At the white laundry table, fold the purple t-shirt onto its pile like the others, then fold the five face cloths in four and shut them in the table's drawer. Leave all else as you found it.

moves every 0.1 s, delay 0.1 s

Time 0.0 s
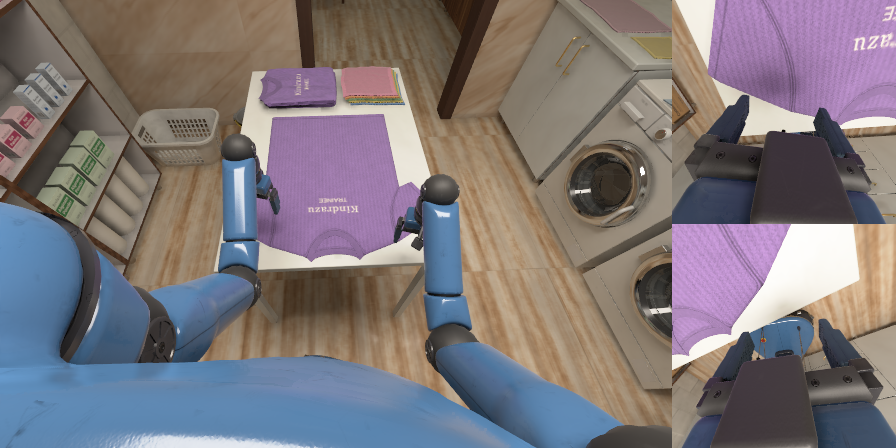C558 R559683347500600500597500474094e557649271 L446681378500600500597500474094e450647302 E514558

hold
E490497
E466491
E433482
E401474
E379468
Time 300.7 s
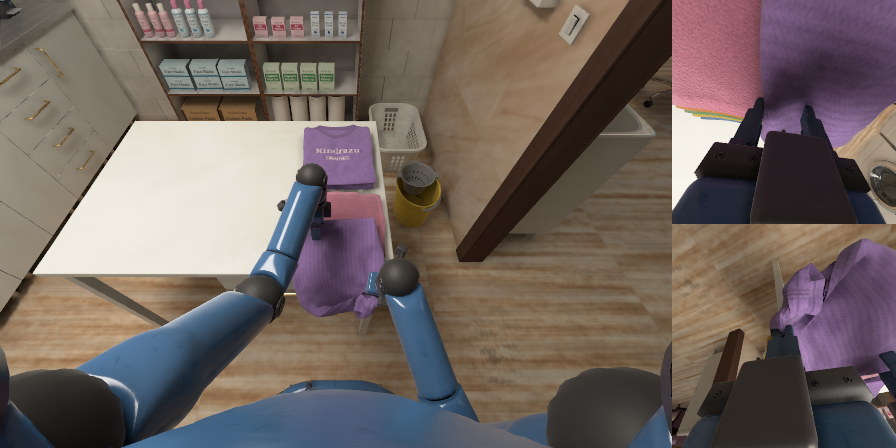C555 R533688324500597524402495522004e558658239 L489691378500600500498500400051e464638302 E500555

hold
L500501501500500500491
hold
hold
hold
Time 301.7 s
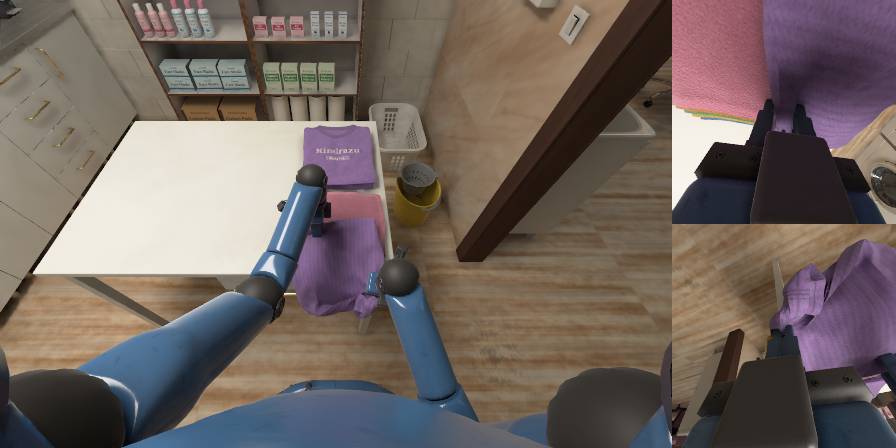C555 R533688324500597524402495522004e558658239 L488691378500600500498500400030e465638302 E500555

L500501501500500500490
hold
L500501500
hold
hold
L500501500500500500490
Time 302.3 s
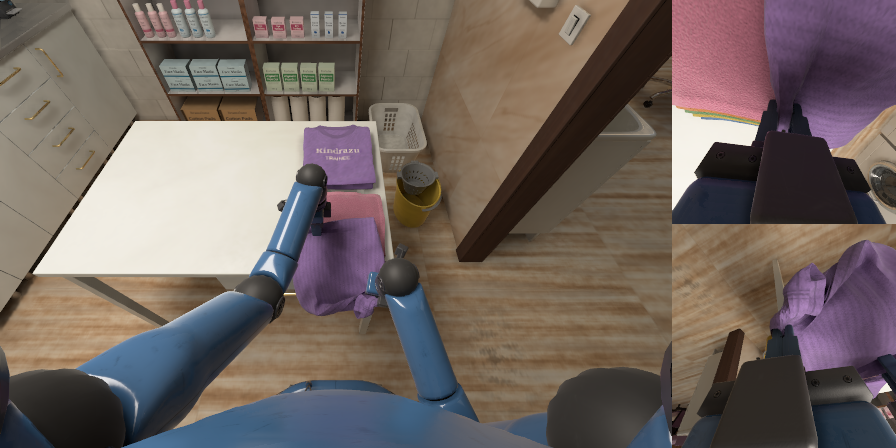C555 R533688324500597524402495522004e558658239 L488691378500600500498500400021e465638302 E500555

hold
hold
hold
L500501500500500500494
L500501500500500500494
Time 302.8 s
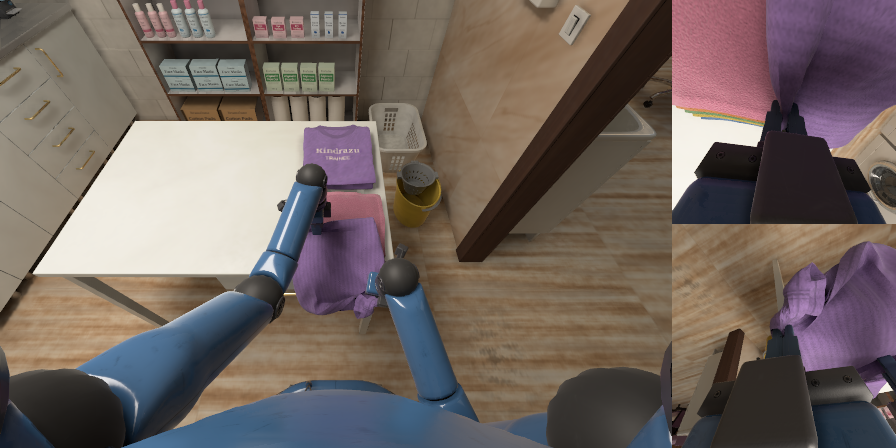C555 R533688324500597524402495522004e558658239 L488691378500600500498500400008e465638302 E500555

hold
hold
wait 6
R500500500500500500505
hold
hold
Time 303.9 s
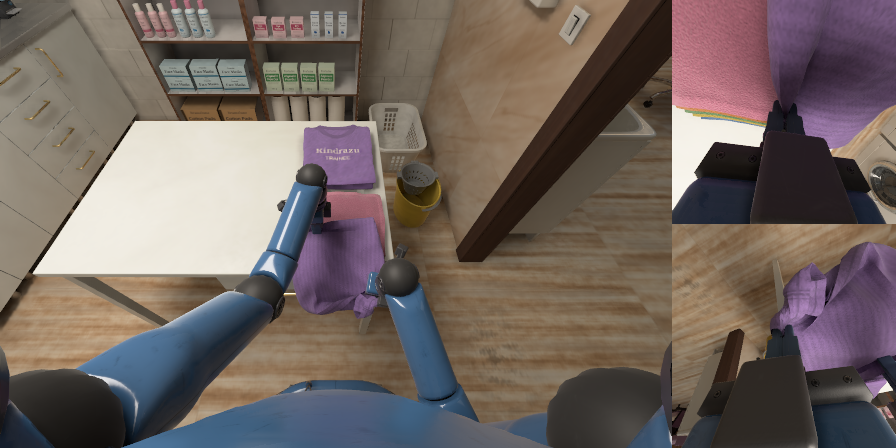C555 R533688324500597524402495522008e558658239 L488691378500600500499500400008e465638302 E500555

hold
R500500500500500500517
hold
hold
hold
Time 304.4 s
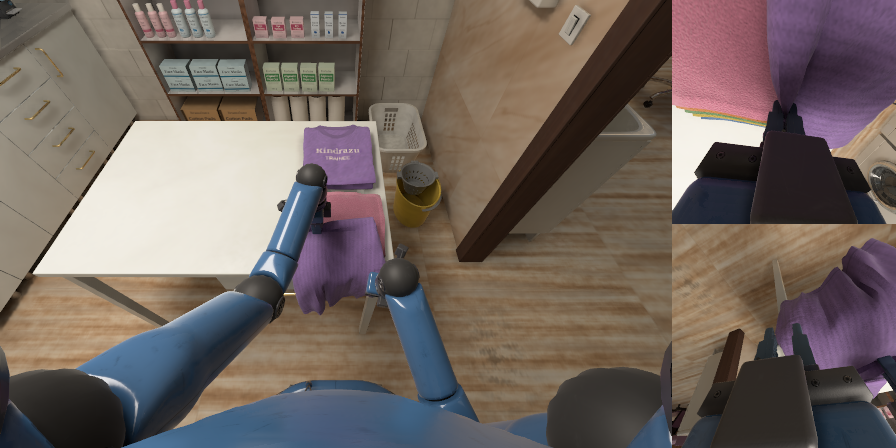C555 R533688324500597524402495522025e558658239 L488691378500600500499500400008e465638302 E500555

R500500500500500500509
hold
hold
hold
hold
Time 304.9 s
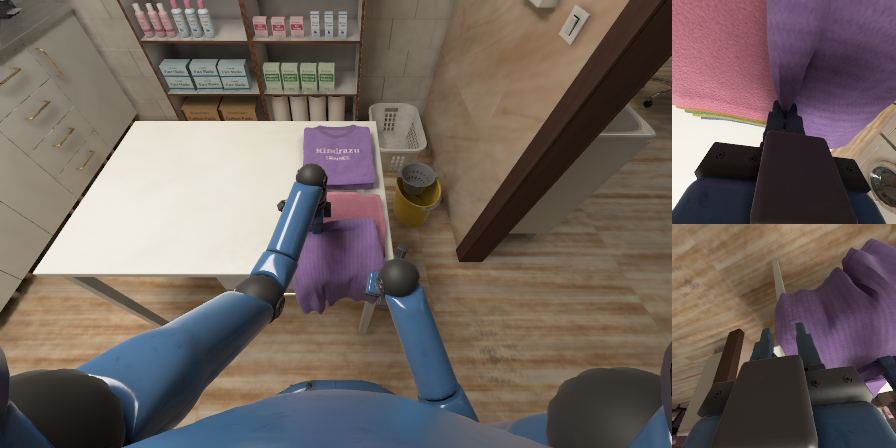C555 R533688324500597524402495522034e558658239 L488691378500600500499500400008e465638302 E500555

R501499501
R502498501
R504495500501501500500
R506492500503502500503
R509489501504503501500
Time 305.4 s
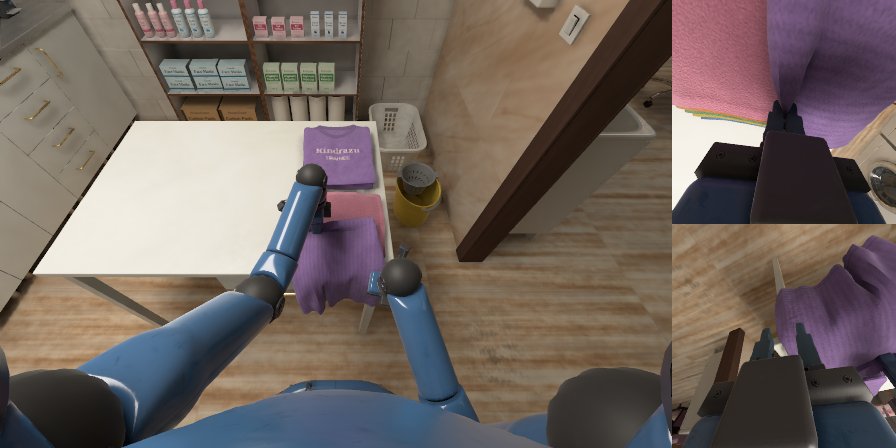C555 R535686324500597526403494523034e558657238 L488691378500600500499500400008e465638302 E500555

R511487502504504501504
R512486503504505501500
R510487503504505502500
R508490503504506502500
R505493503503506502505
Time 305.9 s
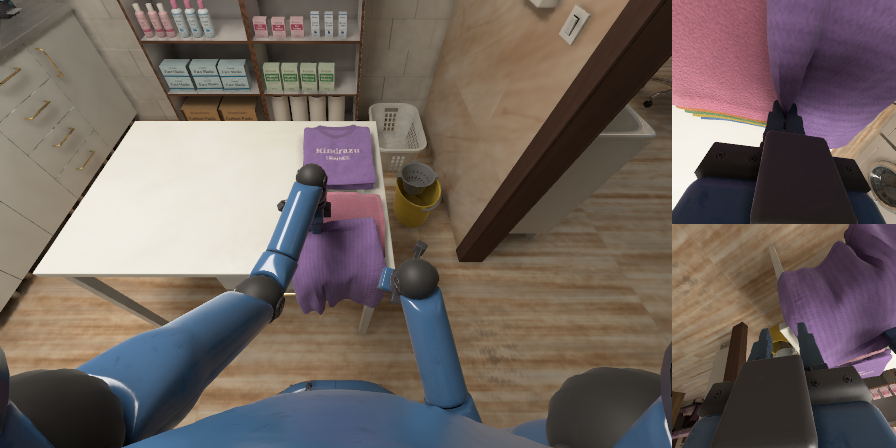C555 R540679325500594533406489531038e558657235 L488691378500600500499500400008e465638302 E500555

R502496505501507502500
R499498508499507502503
R497499511499508503500
R496499514499510504504
R495499516498511504500
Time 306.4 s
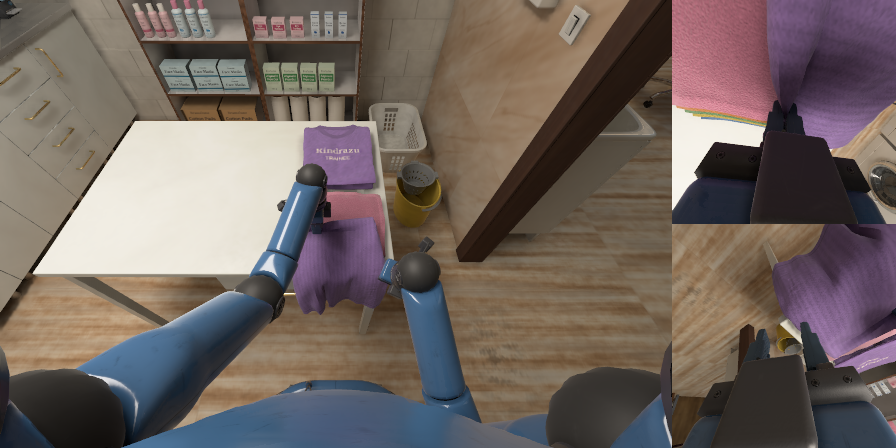C555 R540678330500594533412484545050e557658241 L488691378500600500499500400008e465638302 E500555

R494499518498512504505
R493499521498513504500
R493499523498514504505
R492499524498514504500
R491499525498514505505
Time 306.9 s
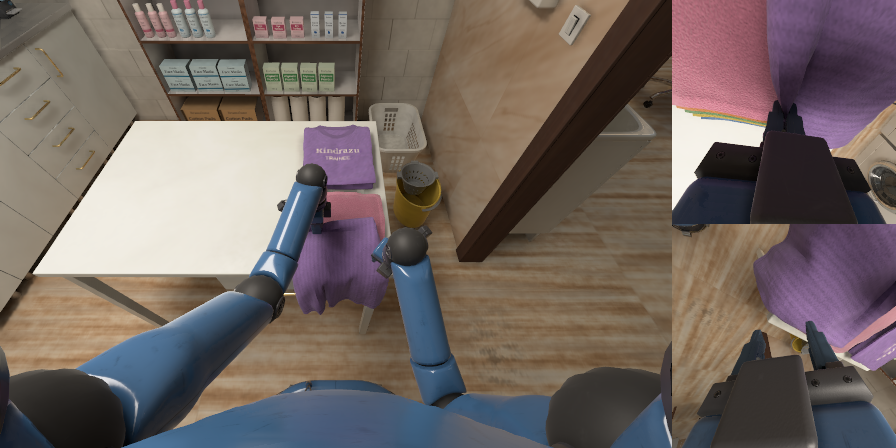C555 R536677342501596529428480566060e553657255 L488691378500600500499500400008e465638302 E500555

R491499526497515505500
R491499527497515504505
R490499527497515504500
R490499527497515504505
R490499526497515504500
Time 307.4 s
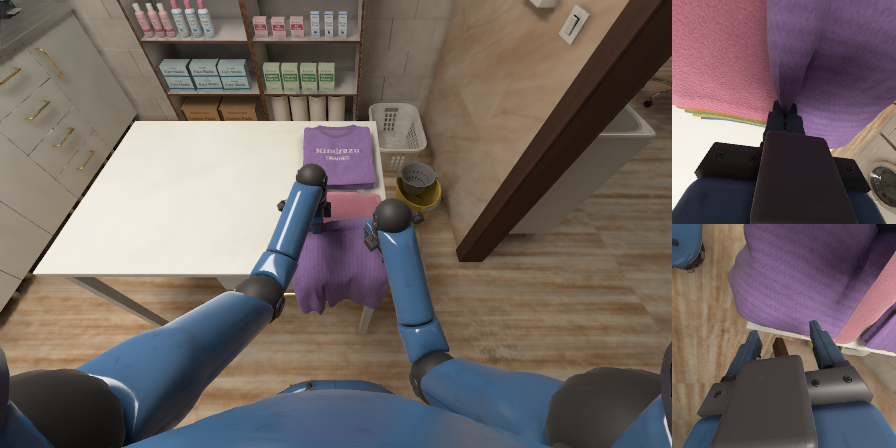C555 R531677356500597523452480585075e549654273 L488691378500600500499500400008e465638302 E500555

R490499525497514503503
R491499524497513503500
R491500523497513503503
R492500522496513502500
R492499520496511502500
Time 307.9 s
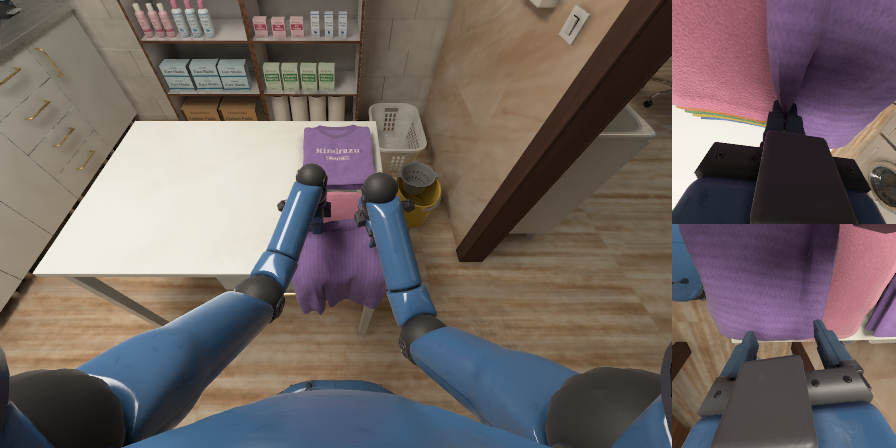C555 R526677371500599516479485597081e545648288 L488691378500600500499500400008e465638302 E500555

R492499517497510502500
R493500514497509501503
R494499511497507501500
R495500508497506501500
R496502506497505501500
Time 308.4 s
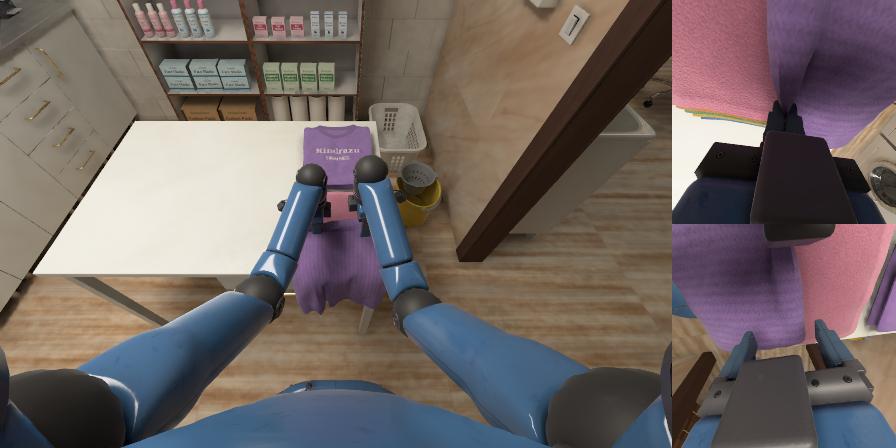C555 R523677377500599510493490599084e542642297 L488691378500600500499500400008e465638302 E500555

R496505504497504500500
R496508504496504500500
R497511504496503500500
R497513503496503500500
R497514502497503500500
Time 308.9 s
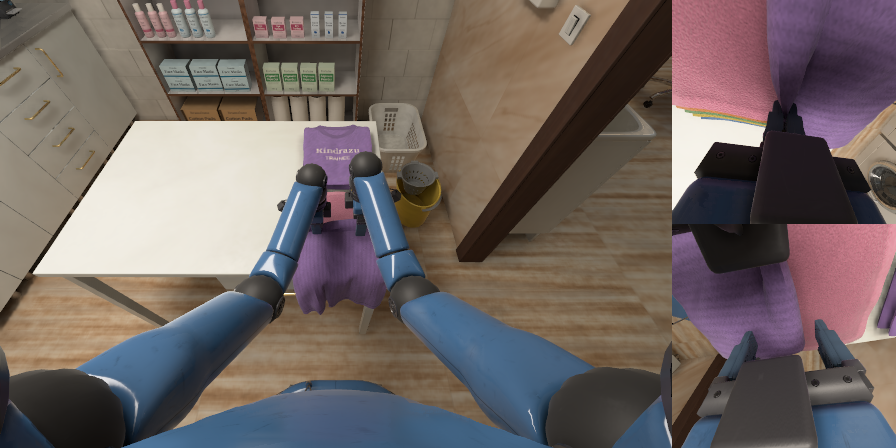C555 R521682379500600503500497600084e541638302 L488691378500600500499500400008e465638302 E500555

R498513502498502500500
R499511501498501500500
R500510500
R500510500
R500509500
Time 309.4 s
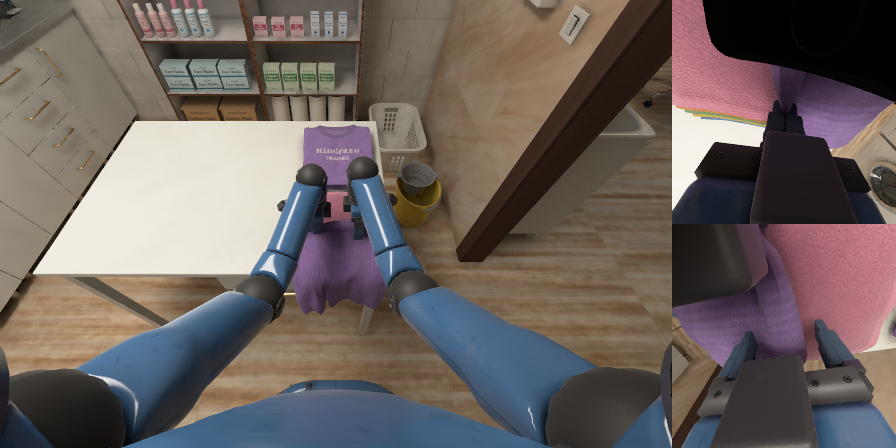C555 R520688379500600500502500600084e541637303 L488691378500600500499500400008e465638302 E500555

R500508500
R500507499
R500505499
R500502500
hold
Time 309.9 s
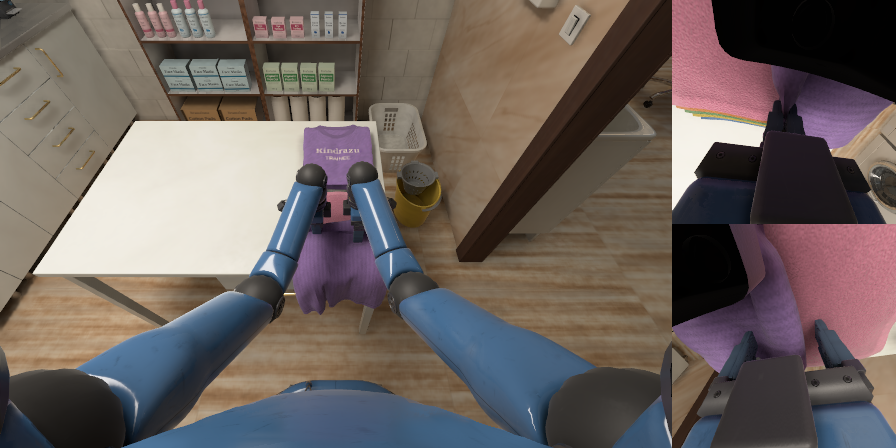C555 R520691379500600500502500600084e541637302 L488691378500600500499500400008e465638302 E500555

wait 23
R500501500500500500490
hold
hold
hold
hold
hold
R500500501501500500489
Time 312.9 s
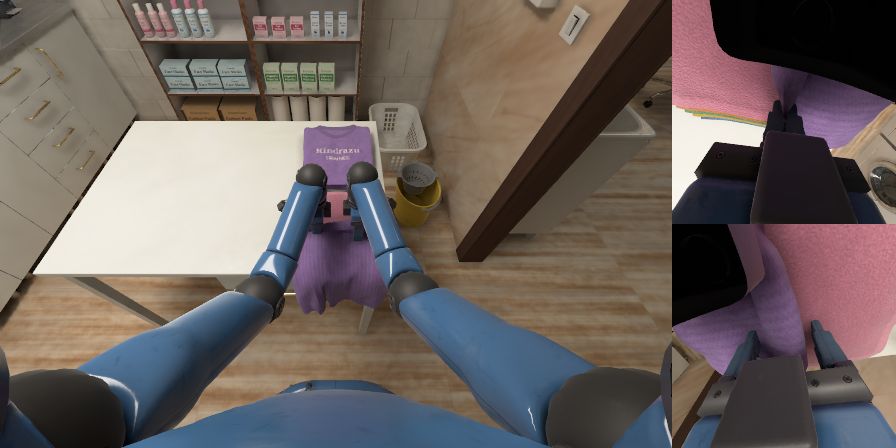C555 R520691379500600499502501600074e541637303 L488691378500600500499500400008e465638302 E500555

hold
hold
R500501501500500500489
hold
hold
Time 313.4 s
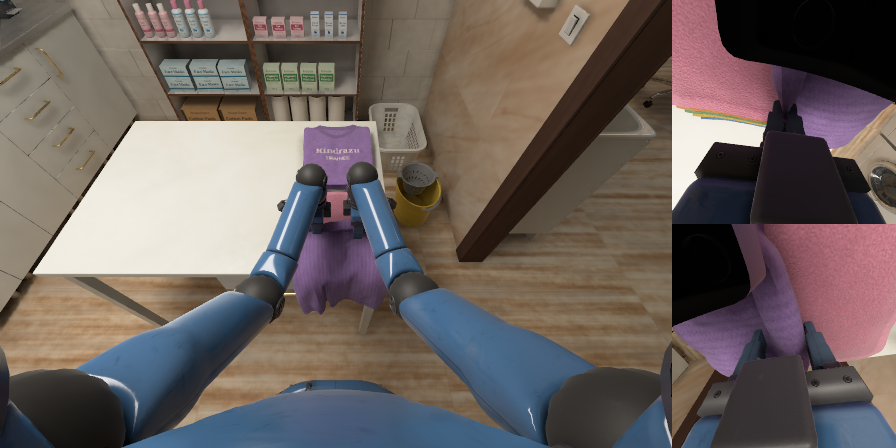C555 R520691379500600500502500600052e541637303 L488691378500600500499500400008e465638302 E500555

R500500500500500500490
hold
hold
R500501501501500500497
hold
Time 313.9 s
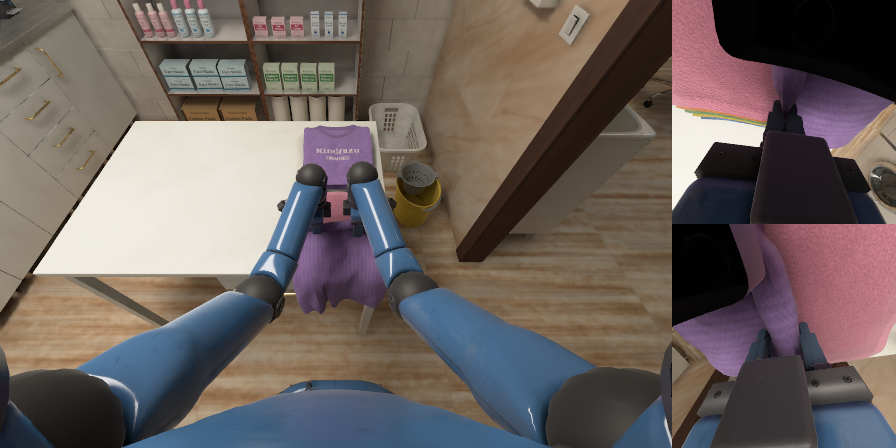C555 R520691379500600499502501600040e541637302 L488691378500600500499500400008e465638302 E500555

hold
R500501500500500500492
hold
R500501501500500500497
hold
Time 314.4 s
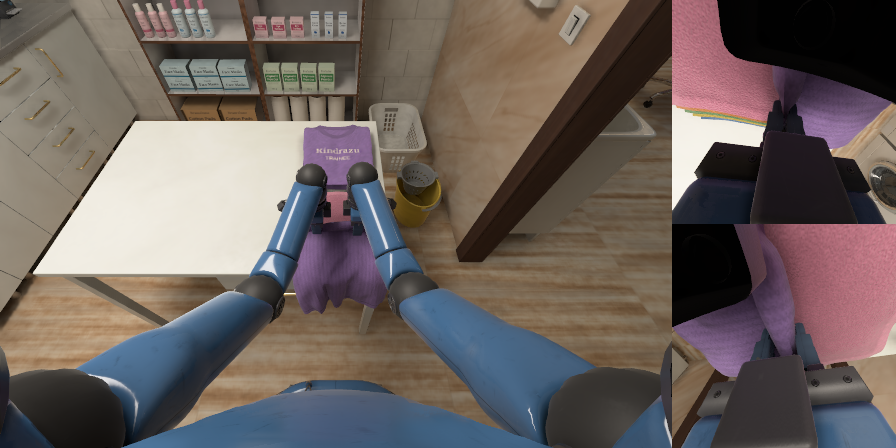C555 R520691379500600500502500600030e541637302 L488691378500600500499500400008e465638302 E500555

hold
R500500500500500500490
hold
hold
hold
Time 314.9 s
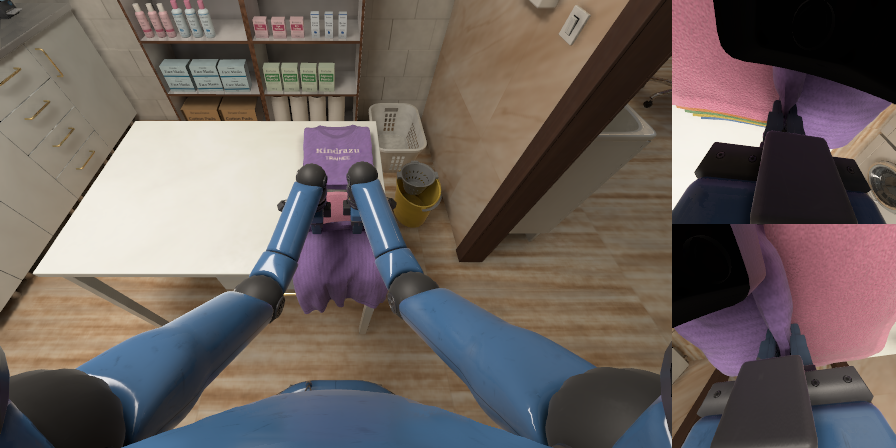C555 R520691379500600500502500600020e541637302 L488691378500600500499500400008e465638302 E500555

R500501501500500500490
hold
hold
hold
R501501500501500500494
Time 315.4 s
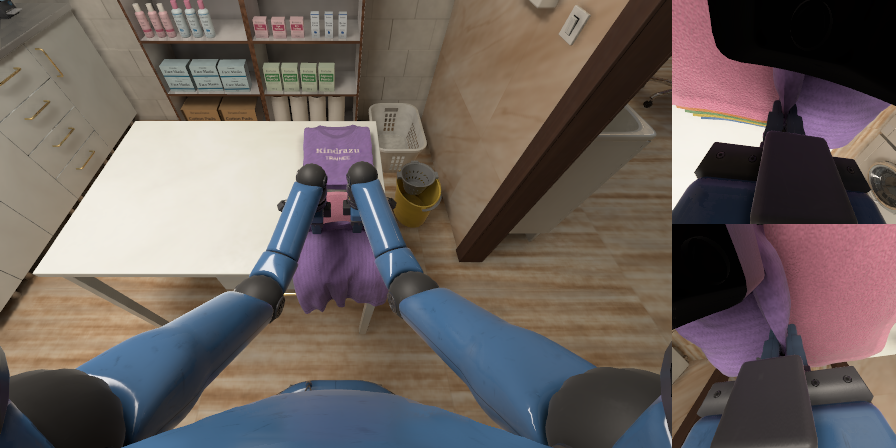C555 R520691379500600499502501600012e541637303 L488691378500600500499500400008e465638302 E500555

R501501500501500500494
R500501500500500500495
R500501500500500500495
R500501500500500500495
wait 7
R500499500 L500499500501500500500
R500496500501500500500 L500497500
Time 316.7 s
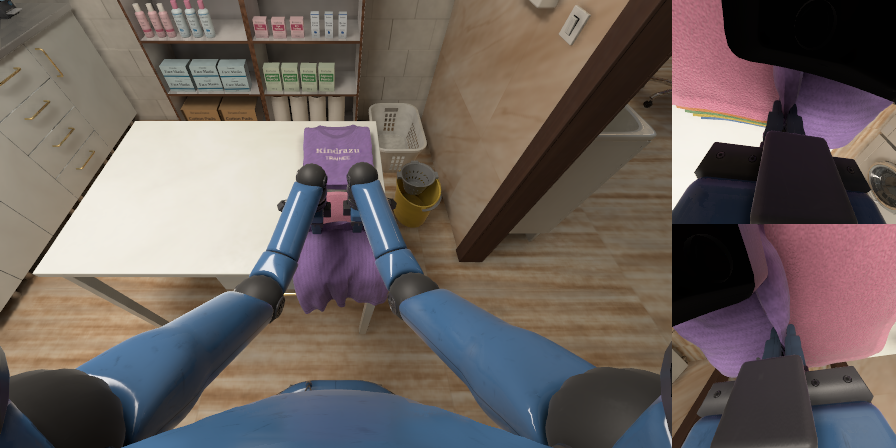C555 R520691379500600500502500600009e541638302 L488691378500600500499500400008e464639302 E500555

R500492499502500500500 L500493499502500500500
R500489498503500500500 L500488499503500500500
R500485497503500500500 L500484499503500500500
R500482497504500500500 L500482499504500500500
R500480497505500500500 L500481499504500501500
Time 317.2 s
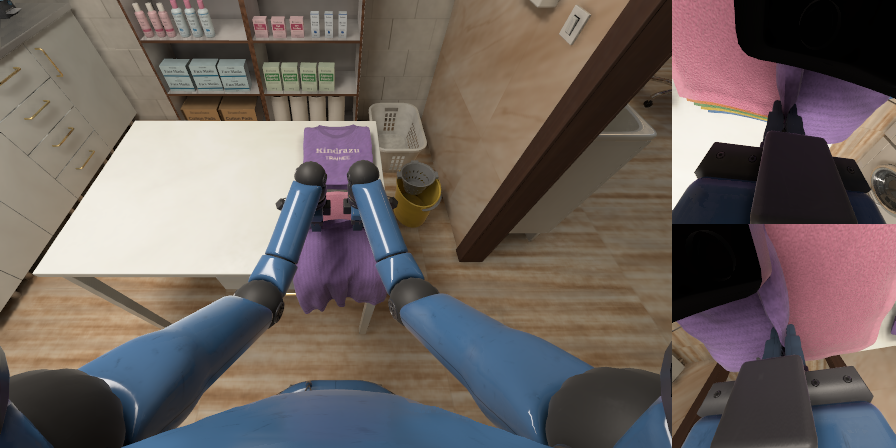C555 R520685378500600505502495600009e541640299 L488685377501600505499505400008e464640299 E500555

R500479496504500500500 L500479499504500501500
R500479497505500500500 L500478500505500500500
R500480497505500500500 L500480499506500500500
R500480496506500500500 L500480498506500500500
R500479496507500500500 L500479497507500500500
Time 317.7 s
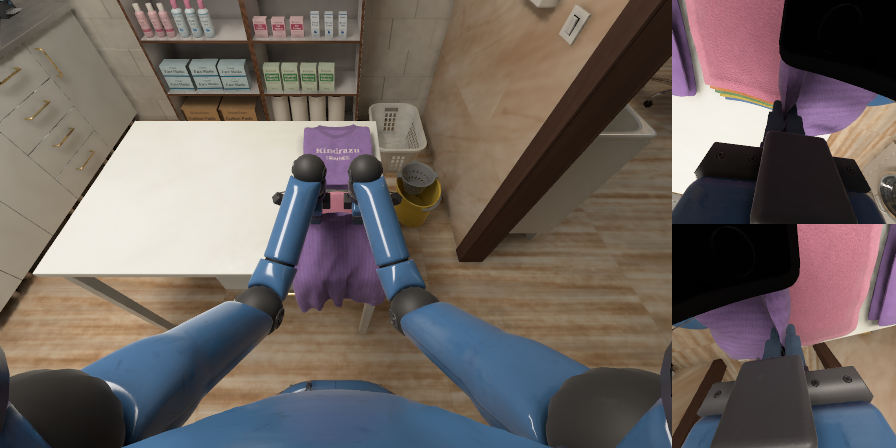C555 R520674376500599514502486599009e541643295 L488674377500599514499514401008e464642296 E500555

R500478496508500500500 L500478497508500500500
R500477495509500500500 L500477495509500500500
R500476494510500500500 L500476494510500500500
R500475494511500500500 L500475494511500500500
R500474494512500500500 L500474493511500500500
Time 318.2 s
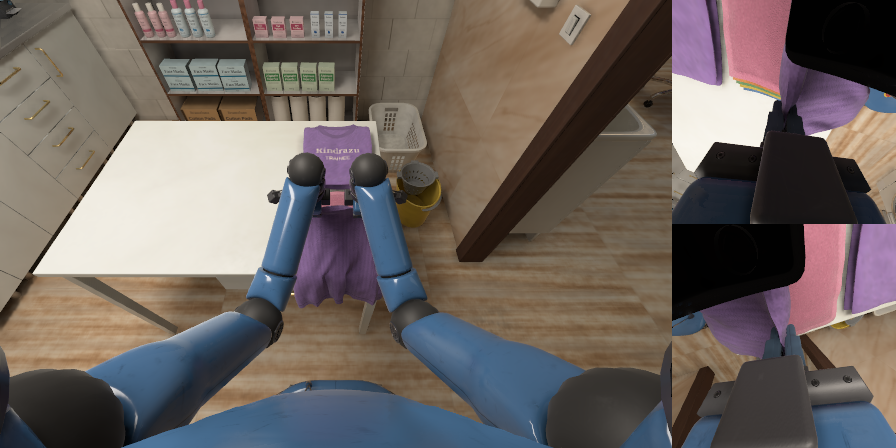C555 R520662373500595531501469595009e541646289 L488661374501595531499531405008e464646290 E500555

R500474494512500500500 L500473493512500500500
R500474494511500500500 L500474494512500501500
R500474494511500500500 L500474494511500500500
R500474495511500500500 L500475495511500500500
R500474496511500500500 L500475495511500500500
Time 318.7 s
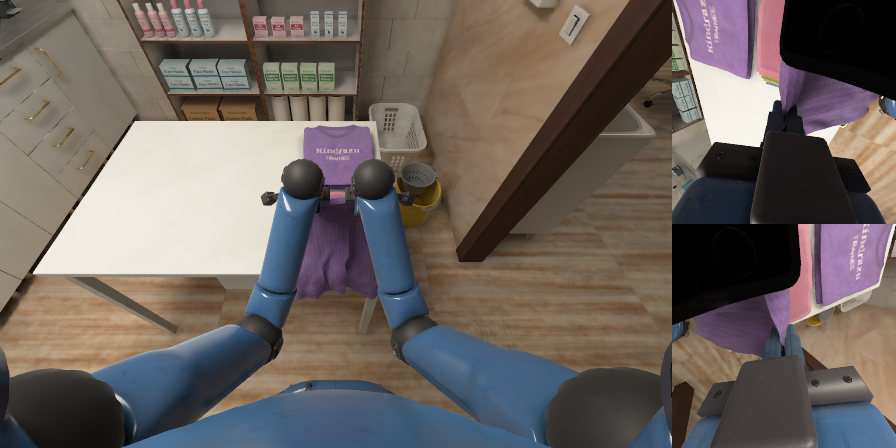C555 R520647370500586551501449586009e541649283 L488647371501586551499551414008e464649285 E500555

R500475496511500500500 L500474496510500500500
R500475496510500500500 L500474496510500500500
R500473496510500499500 L500474496510500500500
R500472496510500500500 L500474496510500501500
R500473496510500500500 L500473496510500500500
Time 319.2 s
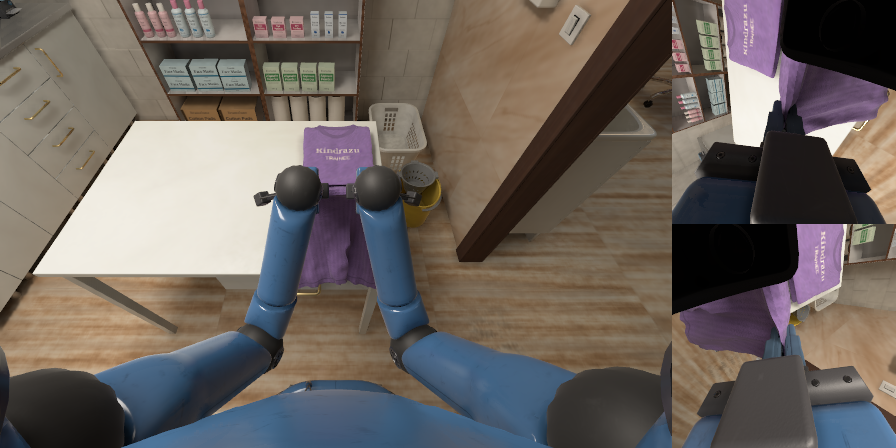C555 R520633368501575566501434575009e540650281 L488633369501575566499566425008e465649282 E500555

R500473497510500500500 L500472497510500500500
R500473497509500500500 L500473497509500500500
R500474497509500500500 L500474497509500500500
R500476497509500500500 L500475497509500500500
R500477498509501500500 L500477498508500500500
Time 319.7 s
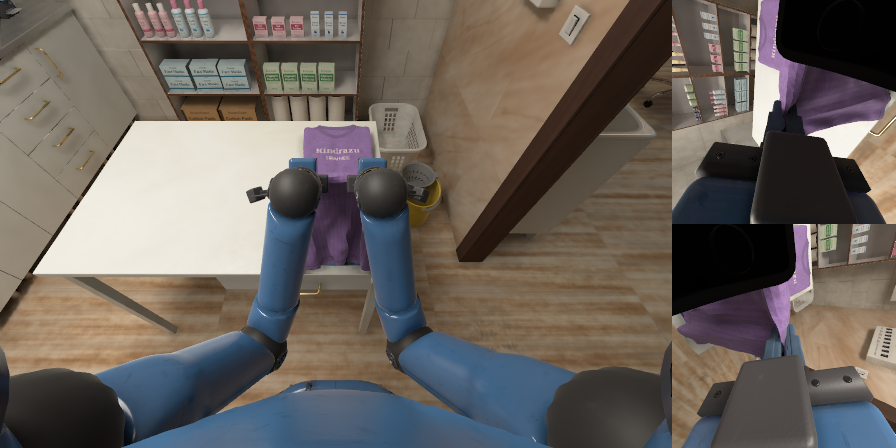C555 R520618366501562578501422562009e538649281 L488618367501562578499578438008e467649282 E500555

R500478498508500500500 L500479498508500500500
R500480499507500500500 L500480499507500500500
R500481501507500500500 L500481501507500501500
R500482503507500500500 L500482503507500501500
R500483505506500500500 L500483505506500500500
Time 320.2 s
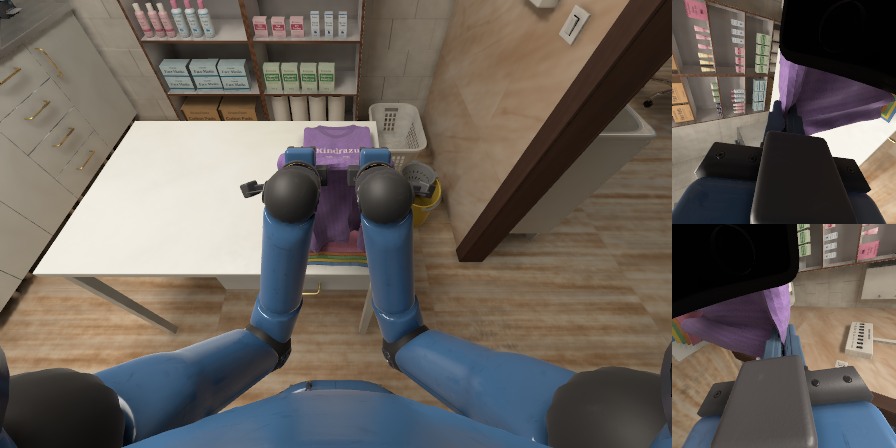C555 R520607366501551586501414551009e536648283 L488607367501551586499586449008e469648284 E500555

R500483507506500500500 L500483507506500500500
R500485508506500500500 L500485508506500500500
R500487507505500500500 L500487508505500500500
R500490506504500500500 L500490506504500500500
R500494504 L500494503
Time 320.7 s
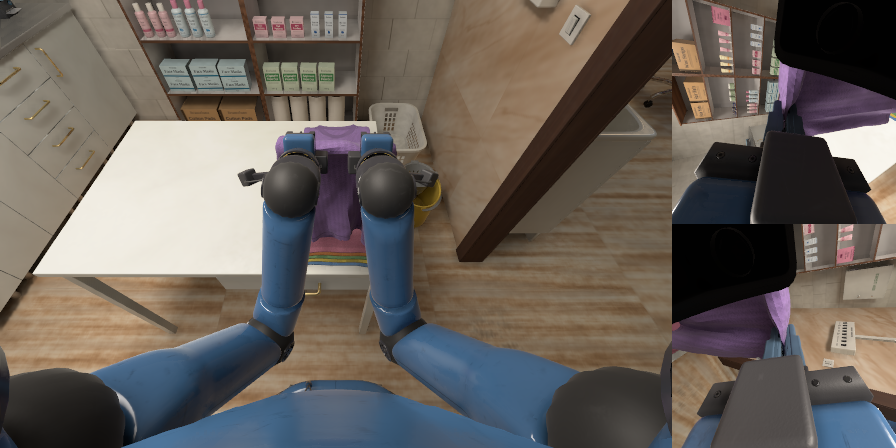C555 R520599370501542591501409542009e535646286 L488599371501542591499591458008e470646287 E500555

L500497501
R500499500501500500500 L500499500501500500500
hold
hold
hold
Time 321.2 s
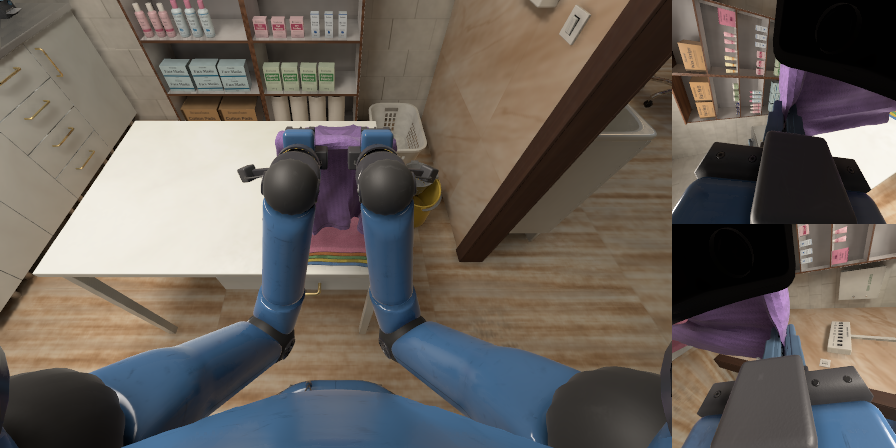C555 R520598371501541591501409541009e535646286 L488598371501541591499591459008e470646287 E500555

hold
hold
B503500500
B508500500
B514500500
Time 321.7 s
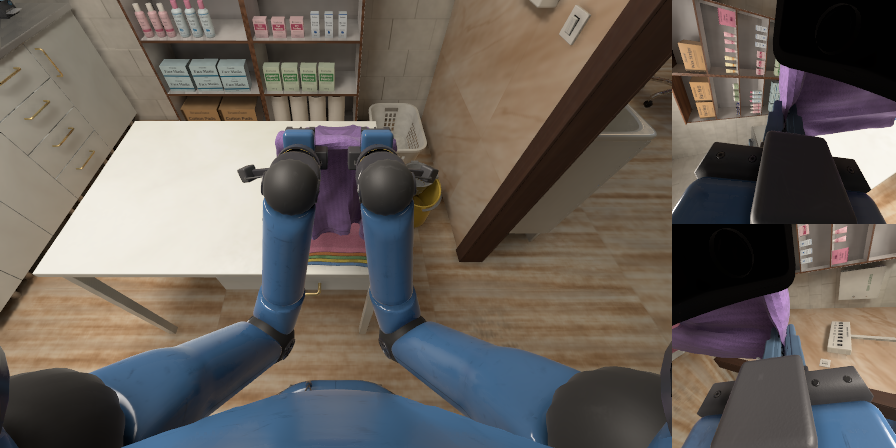C555 R520598371501540591501409540009e535646287 L488598371501540591499591460008e470646288 E500555

B519501501
R500501503 B524501501
B528501501
B531501500
B533501500
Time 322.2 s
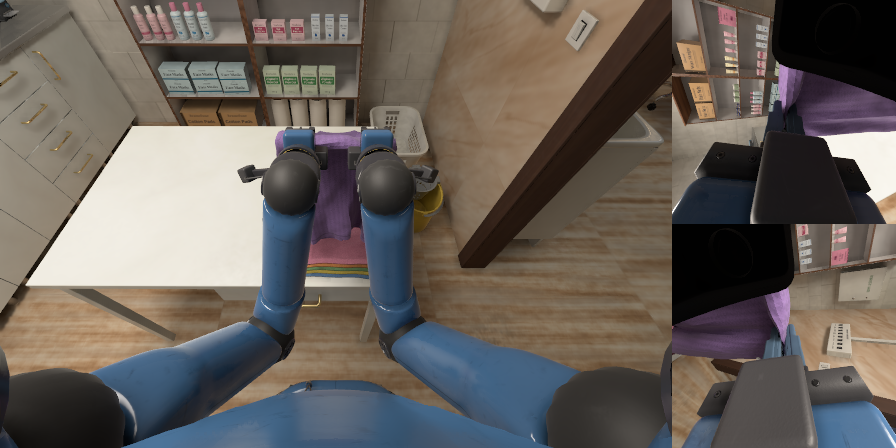C555 R520598371501541591501409541009e535646288 L488598371501541591499591459008e470646289 E500555

L500499500 B534501501
B535501501
B535501501
B534501501
B533501501
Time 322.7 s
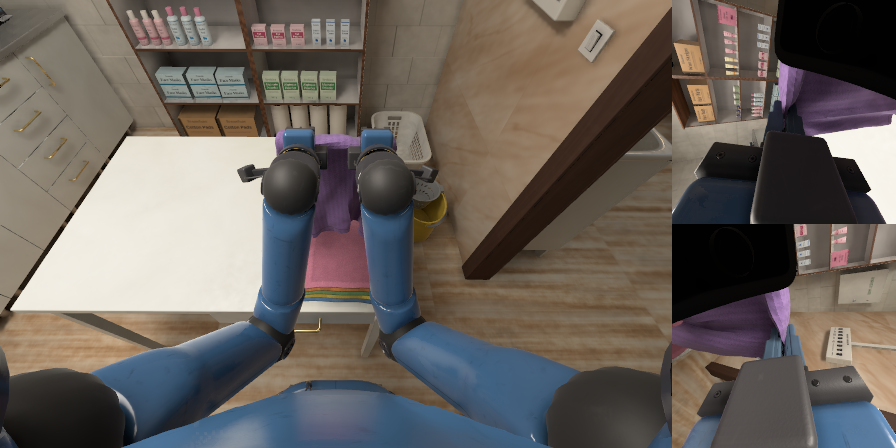C555 R520598371501541591501409541009e535646288 L488598371501541591499591459008e470646288 E500555

B530501500
B527501500
B523501501
B519501501
B513500500
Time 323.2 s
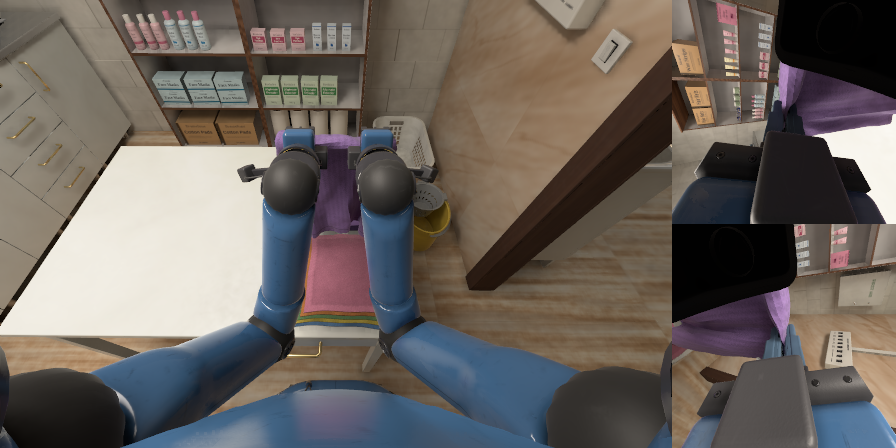C555 R520599371501541591501409541009e535646286 L488599371501541591499591459008e470646287 E500555

B508500500
hold
hold
hold
hold
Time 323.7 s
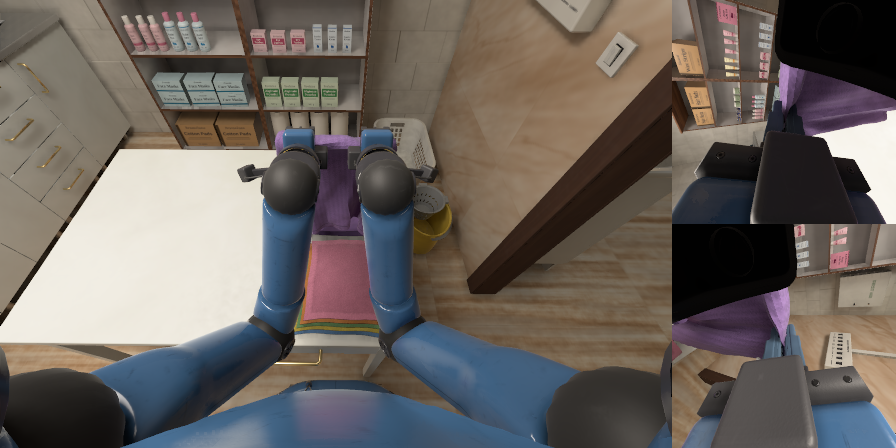C555 R520598371501541591501409541009e535646286 L488598371501541591499591459008e470646287 E500555

hold
hold
hold
hold
hold
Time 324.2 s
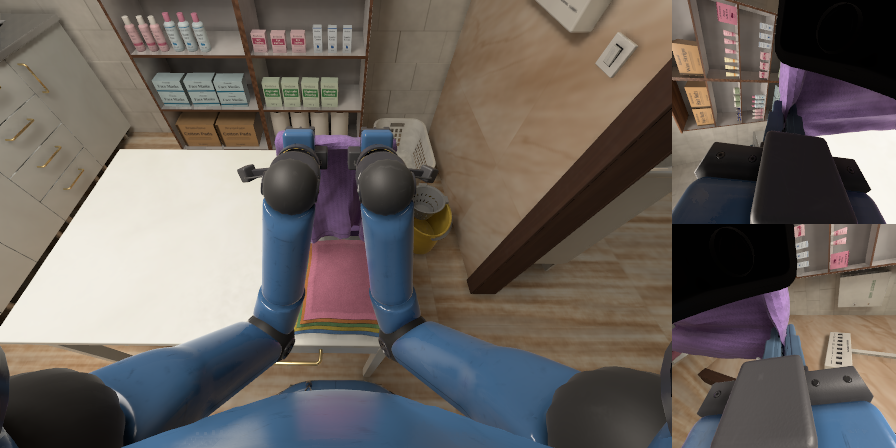C555 R520598371501541591501409541009e535646286 L488598371501541591499591459008e470646287 E500555

hold
R500500501 L500500501
R500500503 L500500503
R500500506 L500500506
R501499508 L500500508
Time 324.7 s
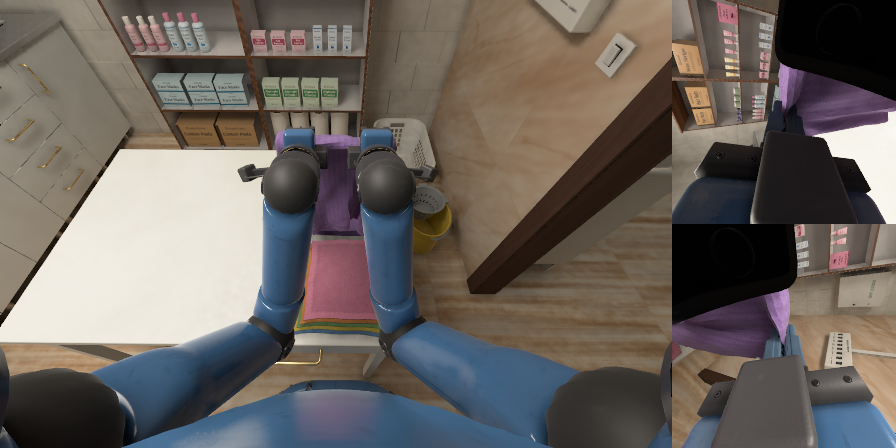C555 R520599372501541591501409541009e535646286 L488598372501541591499591459008e470646287 E500555

R501500510501500500500 L500500510
R500500513 L501499513501500500500
R500500516 L501500516
R501500518 L500500518
R501500520501500500500 L500500520501500500500
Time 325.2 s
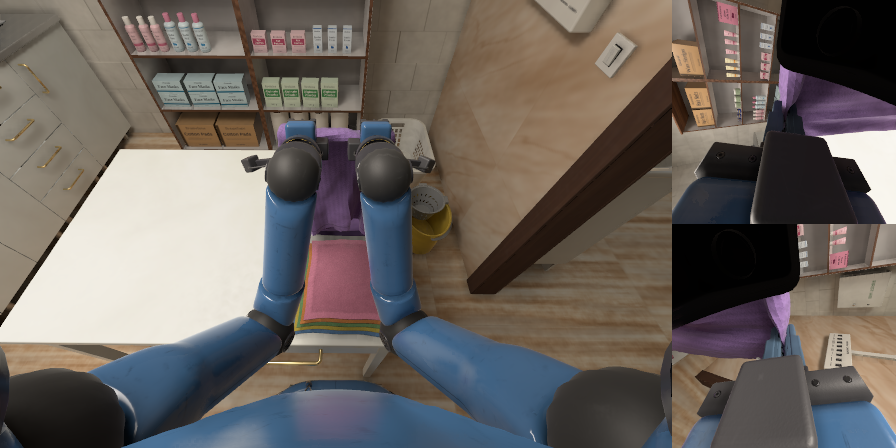C555 R520599379501540592501408540009e536645290 L489599380501540592499592460008e470644291 E500555

R501500521 L501500521
R501500523 L501501523
R501501525501500500500 L501501525501500500500
R500501526 L500500526
R501500527501500500500 L500501527501500500500
